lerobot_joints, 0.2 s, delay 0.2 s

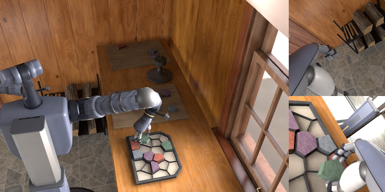R joints 44 128 -90 115 -55 77 26, 75 -508 892, 0 0 -100, -56 83 0, 46, tips 15 15 124, 24 75 126, 6 76 126, -10 42 56, -22 42 51. L joints 94 33 -100 136 53 -97 112, 412 83 946, 0 0 -100, -99 -15 0, 85, tips 15 3 125, 24 -97 125, 6 -97 126, -10 -40 66, -21 -39 59. Torso joints 665. Base. Camera -1027 -313 2143, 75 -14 -64, -18 -98 0
{"right_j1.pos": 43.5, "right_j2.pos": 128.3, "right_j3.pos": -89.9, "right_j4.pos": 115.2, "right_j5.pos": -54.6, "right_j6.pos": 77.0, "right_j7.pos": 26.4, "right_grip.pos": 48, "right_thumb_x.pos": 15.5, "right_thumb_y.pos": 14.6, "right_thumb_z.pos": 124.5, "right_index_x.pos": 24.2, "right_index_y.pos": 74.6, "right_index_z.pos": 125.6, "right_middle_x.pos": 6.4, "right_middle_y.pos": 76.2, "right_middle_z.pos": 125.5, "right_ring_x.pos": -10.3, "right_ring_y.pos": 42.0, "right_ring_z.pos": 56.3, "right_little_x.pos": -21.9, "right_little_y.pos": 41.7, "right_little_z.pos": 51.1, "left_j1.pos": 94.1, "left_j2.pos": 32.5, "left_j3.pos": -99.6, "left_j4.pos": 136.1, "left_j5.pos": 53.0, "left_j6.pos": -96.9, "left_j7.pos": 112.1, "left_grip.pos": 89, "left_thumb_x.pos": 15.4, "left_thumb_y.pos": 3.3, "left_thumb_z.pos": 124.6, "left_index_x.pos": 24.1, "left_index_y.pos": -96.7, "left_index_z.pos": 125.4, "left_middle_x.pos": 6.5, "left_middle_y.pos": -96.8, "left_middle_z.pos": 125.5, "left_ring_x.pos": -9.9, "left_ring_y.pos": -40.1, "left_ring_z.pos": 66.0, "left_little_x.pos": -21.3, "left_little_y.pos": -38.6, "left_little_z.pos": 59.4, "t1.pos": 665.1, "forward.pos": 0.0, "left.pos": 0.0, "turn_left.pos": 0.0}

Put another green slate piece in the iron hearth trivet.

{"right_j1.pos": 40.0, "right_j2.pos": 130.1, "right_j3.pos": -90.6, "right_j4.pos": 122.8, "right_j5.pos": -70.6, "right_j6.pos": 75.9, "right_j7.pos": 11.7, "right_grip.pos": 33, "right_thumb_x.pos": 16.1, "right_thumb_y.pos": 28.7, "right_thumb_z.pos": 122.6, "right_index_x.pos": 23.2, "right_index_y.pos": 67.5, "right_index_z.pos": 124.5, "right_middle_x.pos": 6.3, "right_middle_y.pos": 68.9, "right_middle_z.pos": 124.1, "right_ring_x.pos": -10.5, "right_ring_y.pos": 42.2, "right_ring_z.pos": 56.2, "right_little_x.pos": -21.2, "right_little_y.pos": 40.9, "right_little_z.pos": 51.7, "left_j1.pos": 94.1, "left_j2.pos": 32.5, "left_j3.pos": -99.6, "left_j4.pos": 136.1, "left_j5.pos": 53.0, "left_j6.pos": -96.9, "left_j7.pos": 112.1, "left_grip.pos": 89, "left_thumb_x.pos": 15.5, "left_thumb_y.pos": 3.2, "left_thumb_z.pos": 124.6, "left_index_x.pos": 24.0, "left_index_y.pos": -96.9, "left_index_z.pos": 125.4, "left_middle_x.pos": 6.4, "left_middle_y.pos": -97.0, "left_middle_z.pos": 125.5, "left_ring_x.pos": -9.9, "left_ring_y.pos": -40.0, "left_ring_z.pos": 65.5, "left_little_x.pos": -20.6, "left_little_y.pos": -38.8, "left_little_z.pos": 58.9, "t1.pos": 665.1, "forward.pos": 0.1, "left.pos": 0.0, "turn_left.pos": 0.0}
